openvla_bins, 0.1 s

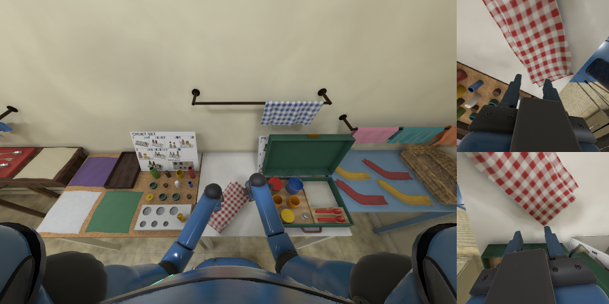R 122 248 871, -4 53 85, -27 -83 50, 47. L -71 292 838, -3 54 84, 26 82 -51, 47. Base. Head 0 50. Camera 962, 0 -62 -78

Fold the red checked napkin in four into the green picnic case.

126 130 124 127 136 138 134 127 122 131 126 136 137 134 128 128 128 128 128
